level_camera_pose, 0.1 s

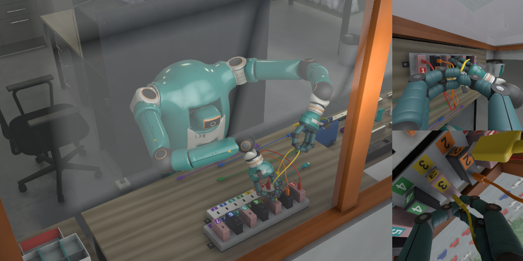R 241 1124 1237, 45 86 -26, 89 -46 0, 0, tips 0 -4 141, 12 11 146, -12 -8 141. L 326 975 1313, -43 71 -56, -66 -67 -35, 0, tips 0 7 129, 12 -4 130, -12 -3 130. Base. Camera 1233, -2 55 83, 100 4 0
R560781559545586474589454500000t500500500i500500500m500500500 L582744578457571444434433465000t500500500i500500500m500500500 B500500500

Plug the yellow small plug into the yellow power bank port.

R560783559545586475589453499000t500528479i500470483m500482487 Lt500488491i500510494m500510494
